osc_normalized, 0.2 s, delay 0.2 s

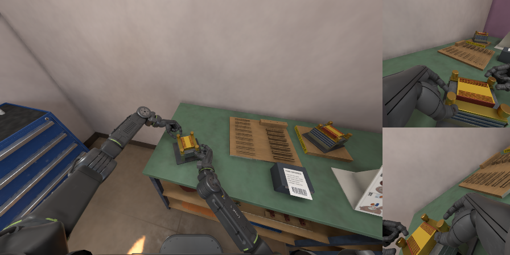R 499 -32 941, 76 60 -26, 62 -79 0, 17, tips 12 19 105, 13 60 105, 5 37 62, -8 34 54, -19 33 48. L 581 73 943, -50 -50 -71, -72 70 0, 17, tips 13 -19 104, 13 -60 105, 5 -36 62, -8 -34 55, -18 -33 50. Base. Head 0 46. Camera 134 1 1463, 70 0 -72, 0 -100 0

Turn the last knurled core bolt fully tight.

[0.010, 0.005, 0.005, 0.000, -0.013, 0.121, 0.58, 0.000, 0.000, 0.000, 0.000, 0.000, 0.000, 0.000, 0.000, 0.000, 0.000, 0.000, 0.000, 0.000, 0.000, 0.000, -0.004, -0.003, -0.006, 0.000, 0.001, 0.118, 0.58, 0.000, 0.000, 0.000, 0.000, 0.000, 0.000, 0.000, 0.000, 0.000, 0.001, 0.007, 0.005, 0.000, 0.000, 0.000, 0.000, 0.000, 0.000, 0.000, 0.000]
